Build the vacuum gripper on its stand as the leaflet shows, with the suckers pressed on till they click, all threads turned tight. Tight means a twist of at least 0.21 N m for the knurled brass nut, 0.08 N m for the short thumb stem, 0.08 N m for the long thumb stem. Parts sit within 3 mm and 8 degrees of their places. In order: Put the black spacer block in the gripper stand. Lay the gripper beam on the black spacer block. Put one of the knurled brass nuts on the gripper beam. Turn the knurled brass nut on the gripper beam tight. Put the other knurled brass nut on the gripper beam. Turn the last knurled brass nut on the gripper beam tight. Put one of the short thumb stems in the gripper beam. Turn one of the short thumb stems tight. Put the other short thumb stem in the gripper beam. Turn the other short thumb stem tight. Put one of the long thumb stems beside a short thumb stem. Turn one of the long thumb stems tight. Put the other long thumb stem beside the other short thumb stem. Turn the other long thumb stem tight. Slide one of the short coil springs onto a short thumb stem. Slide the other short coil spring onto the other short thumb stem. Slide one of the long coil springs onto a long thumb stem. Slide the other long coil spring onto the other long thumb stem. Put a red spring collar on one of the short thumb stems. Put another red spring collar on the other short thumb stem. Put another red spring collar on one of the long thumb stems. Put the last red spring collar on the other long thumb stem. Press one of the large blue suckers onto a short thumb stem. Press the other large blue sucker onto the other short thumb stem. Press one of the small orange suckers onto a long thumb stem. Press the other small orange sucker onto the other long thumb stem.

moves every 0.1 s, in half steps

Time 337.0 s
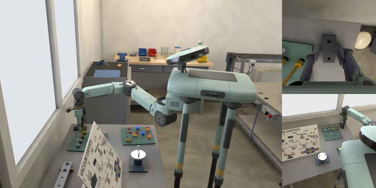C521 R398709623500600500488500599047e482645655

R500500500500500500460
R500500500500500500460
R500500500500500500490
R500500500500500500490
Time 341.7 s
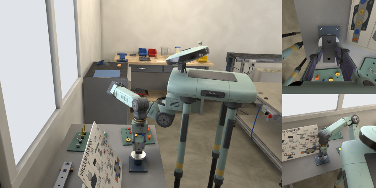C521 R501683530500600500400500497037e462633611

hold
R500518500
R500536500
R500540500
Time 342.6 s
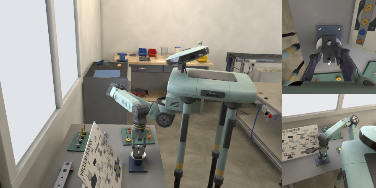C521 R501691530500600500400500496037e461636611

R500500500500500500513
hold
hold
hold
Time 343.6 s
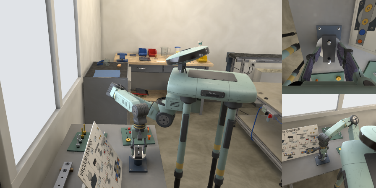C521 R501691530500600500400500496050e461636611

R489446496
R474426493
R453410486e508480494
R434404478e506482485
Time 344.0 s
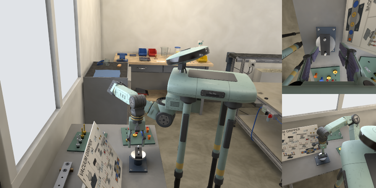C521 R496676528500600499400500497061e463632611

R422404473
R414408472
R408410468498500501500
R404416466493500501500
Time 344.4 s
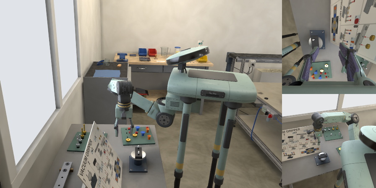C521 R479657522501600499400501496061e464627606

R400420462477500500500
R398428459462500500500
R390434455457500504500
R387446452459500507500
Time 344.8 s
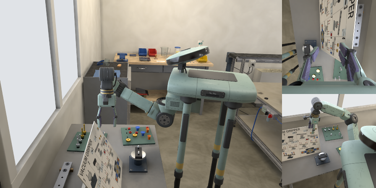C521 R458641514502597477400501496061e463629605

R386468447469502509500
R385490446480502511500
R384518444495502509500
R389544445505502506500
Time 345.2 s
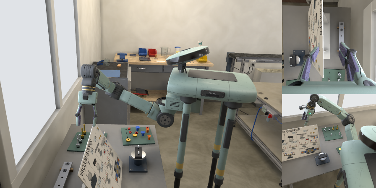C521 R434638503497593464400496497061e462631596

R401566446513500497500
R410582449515498493500
R423596452506500495500
R434608456496500498500
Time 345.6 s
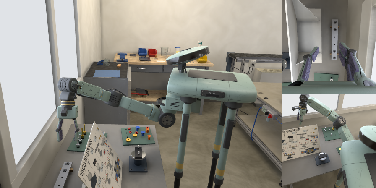C521 R418651493501596471400500495061e461636576

R448618464490500500500
R462626472486502501500
R479626481484502502500
R491616492484500502500
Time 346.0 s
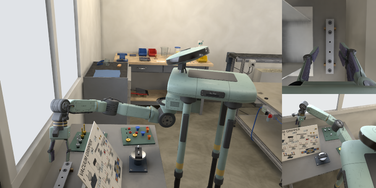C521 R408675487502593464400501496061e456651579

R499600496486500501500e481578546
R499584498487500500500
R500554497490500500500
R500532500494500499500
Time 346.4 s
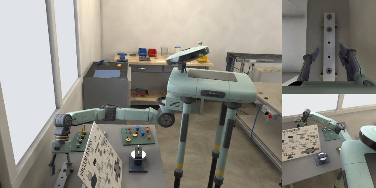C521 R407696486502589455400500496061e453664587

R503514500
hold
hold
R500500500
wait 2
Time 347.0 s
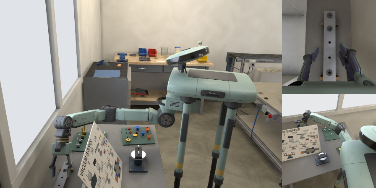C521 R408698486502589454400500496061e453665588

R497510500
R496522501
R496534501
R498538501
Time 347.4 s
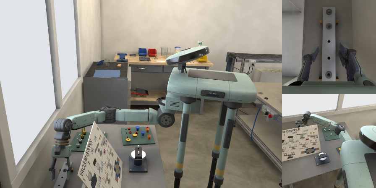C521 R407703486502589454400500496061e453667588

R500530500
R500518500
R500508500
R500504500
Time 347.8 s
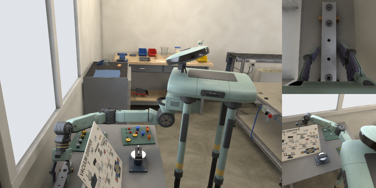C521 R407706486502589454400500496061e453670589

hold
R500500500498500501460
R500500500498500501460
R500500500500500500460
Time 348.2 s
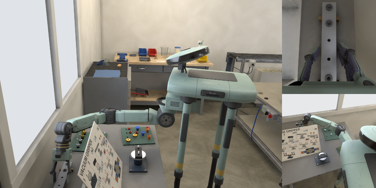C521 R407706486501589454400499496053e453670589

R500500500500500500460
R500500500500500500460
R500500500499500498490
R500500500500500500490
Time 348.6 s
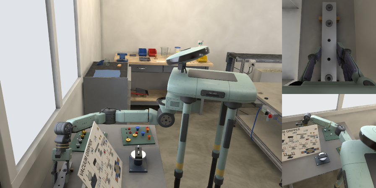C521 R407706486502589454400500496044e453670589

R500500500500500500490
hold
hold
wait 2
R500488500
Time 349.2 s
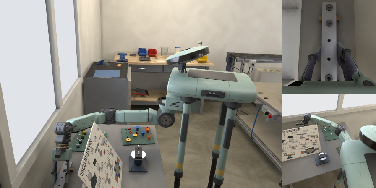C521 R407706486502589454400500496044e453670589

R500470500
R500438503
R501408507
R501384517
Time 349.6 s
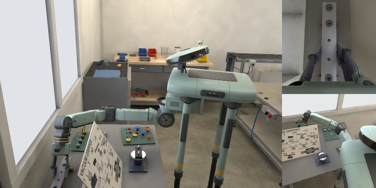C521 R407698486502589454400500496044e453664588

R507374528
R517370540
R529376546
R542380553
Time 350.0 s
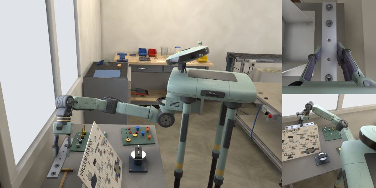C521 R409673493502589454400500496044e455651592

R555386553498500501500
R562396555497504510500e516460564
R571402556494506518500
R583412562491504520500
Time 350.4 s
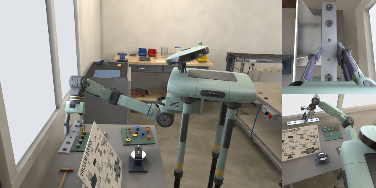C521 R423648505494587452400492499044e458641605

R592426564491502515500
R599456567498500501500
R608482568510498487500
R611514568527496479500
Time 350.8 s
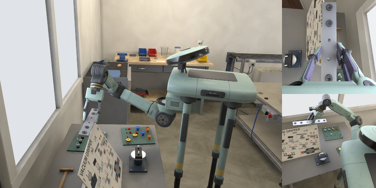C521 R440638517489586450401487500044e464637621

R610538564539494479500
R599560557550496486500
R588572550555498492500
R566572537549500497500
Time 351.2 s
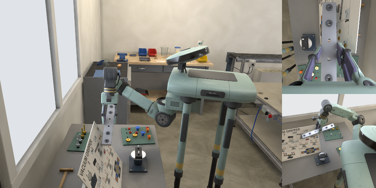C521 R464649531500598481400499496044e467631622

R543564525536500500500
R522548515520500499500
R511532507510500500500
R501514502e493510495
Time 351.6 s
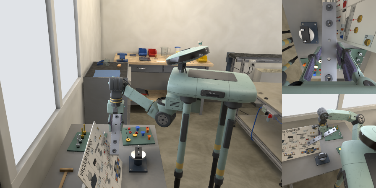C521 R470659535500600499400500496044e467629620

R500504500e496506495
hold
hold
B499500500
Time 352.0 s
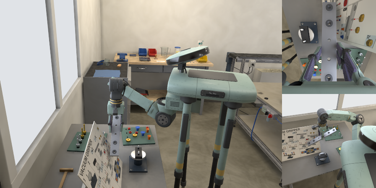C521 R470660535500600500400500496044e466630620

B491498500
B477495501
B461491501
B450488501
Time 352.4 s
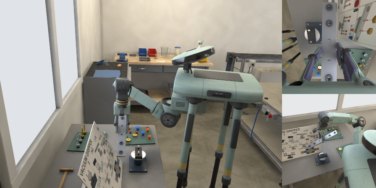C521 R481660535500600500400500496044e475630620

B448487501
B453488501
B461491501
B477495501
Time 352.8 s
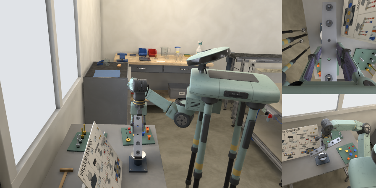C521 R501660535499600499400499496044e495630620

R497500500
hold
hold
hold
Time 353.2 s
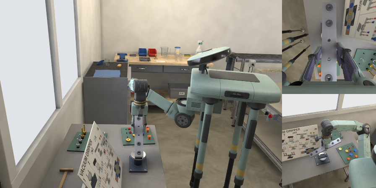C521 R501660534500600499400500496044e497630619

hold
hold
hold
R498486501494500499500
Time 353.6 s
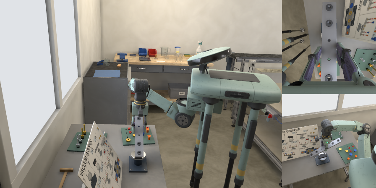C521 R501660534500600499400500496044e497630619

R494478502487500500500
R479484506476500499500
R463502512469500499500
R447532517465500497500
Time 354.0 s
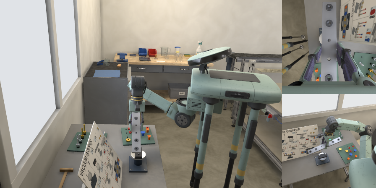C521 R496659536500598481400499496044e497636627

R443558518463500499500
R453568515465500497500
R468564511467500501500
R484548505477500500500
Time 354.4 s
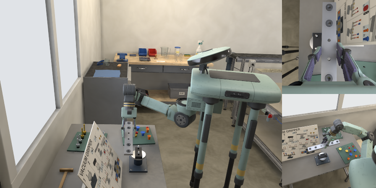C521 R487671538502591460400500495044e498659641

R494530502484500500500
R498512501
R498502501
hold
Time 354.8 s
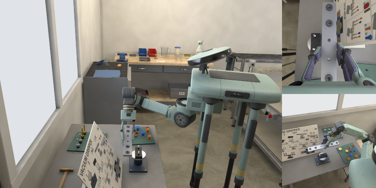C521 R486675539502588453400500495044e500666644

hold
hold
R530498486
R560498473
